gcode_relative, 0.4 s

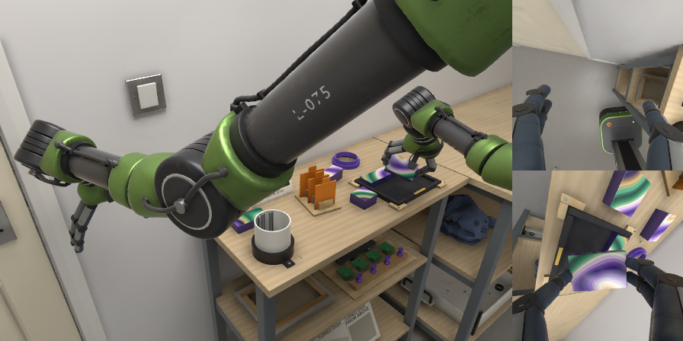R 348 -458 106, 42 -36 -83, 90 29 33, 73, tips 0 -44 145, 12 46 147, -12 46 147. L 702 226 150, 16 -4 -99, -19 -98 1, 126, tips 0 75 145, 12 -74 147, -12 -74 147. Base. Camera 61 506 633, 57 -66 -50, -77 -64 -3

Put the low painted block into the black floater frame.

T1 G91 G1 X-12.9 Y-44.2 Z-5.7 A3.2 B20.6 C24.6 S57.4
